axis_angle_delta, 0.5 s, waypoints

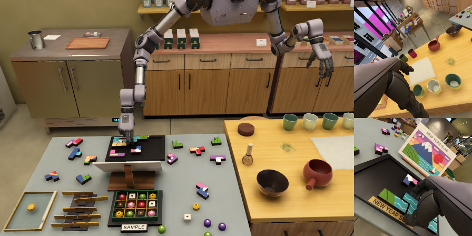R 318 -649 29, 0 0 -100, 96 -28 0, 46, tips 15 16 124, 23 77 125, 5 77 125, -12 42 56, -28 40 51. L 419 321 311, 0 0 -100, -100 0 0, 96, tips 15 12 123, 26 -105 124, 5 -106 125, -16 -106 122, -40 -102 103. Base. Camera 1484 -755 953, -79 24 -57, 30 95 -1

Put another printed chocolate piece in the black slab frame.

right position: 0.0 0.0 -0.1; gripper: 5.1; thumb: 0.0 -0.3 0.0; index: 0.0 0.3 0.0; middle: 0.0 0.3 0.0; ring: 0.0 -0.1 0.0; little: 0.0 -0.1 0.1
left position: 0.0 0.0 0.0
base: 0.0 0.0 0.0
